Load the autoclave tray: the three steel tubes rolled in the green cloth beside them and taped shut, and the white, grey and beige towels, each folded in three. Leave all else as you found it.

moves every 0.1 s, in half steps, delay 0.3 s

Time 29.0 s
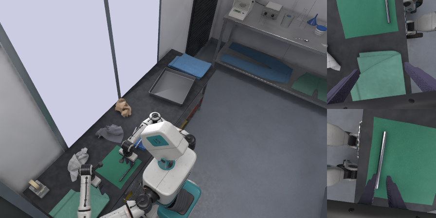C551 R453897438499600499416500554028e497837497 L403869383500600501584500445128e413830313

R533496593500496498503e573488547
R533496593
R533494591502496500500
R532496587
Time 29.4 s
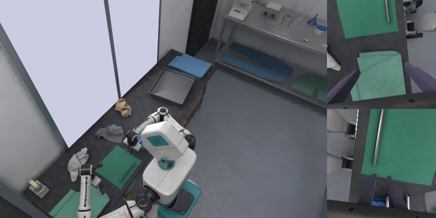C551 R459896457500600499415500552031e511836508 L403869383500600501584500445128e413830313

R529498580500498498503
R526498571500498498500
R522496563
R518498550502498500500
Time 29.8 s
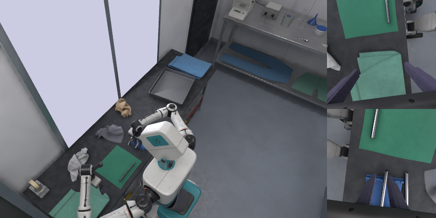C551 R466895477499600499413500550034e527835517 L403869383500600501584500445128e413830313

R512498537
R507498519
hold
R500500500500500500500
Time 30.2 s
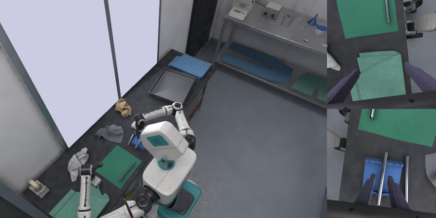C551 R470894489500600499413500548034e538834520 L403869383500600500584500445128e413830313

hold
R500502500
R500506500
R500512500
R500518502
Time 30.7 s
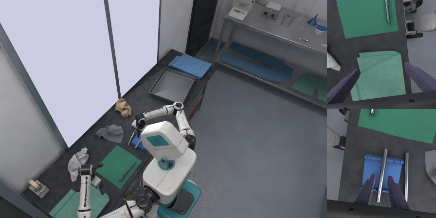C551 R470894491500600500413500549034e540834520 L403869383500600500584500445128e413830313

R502520502
R504522503
R502522502500500500497
R502520502
